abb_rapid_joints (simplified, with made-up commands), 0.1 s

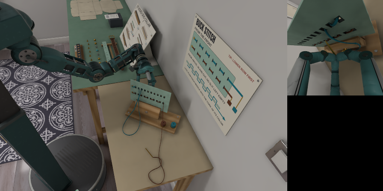R joints 23 43 66 -94 -103 -109, 425 -379 140, -45 -61 -65, 39 53 -76, 1, tips 0 -7 137, 10 6 137, -7 4 137. Torso joints 579. Base. Camera -194 -753 889, 56 37 -74, 59 -81 4
MoveAbsJ [22.9,42.8,65.9,-93.7,-103.0,-108.9], v10, fine, tool0;
g_MoveTo 0.7;
Set_thumb [0.0,-6.8,137.0];
Set_index [9.9,5.7,136.8];
Set_middle [-6.6,3.8,136.9];
Set_torso [578.9];
Set_base [0.0,0.0,0.0];

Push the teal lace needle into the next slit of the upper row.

MoveAbsJ [23.2,42.1,68.1,-93.7,-102.2,-110.4], v100, fine, tool0;
Set_thumb [0.0,5.1,126.1];
Set_index [-9.2,-5.3,121.0];
Set_middle [9.3,-5.1,121.0];
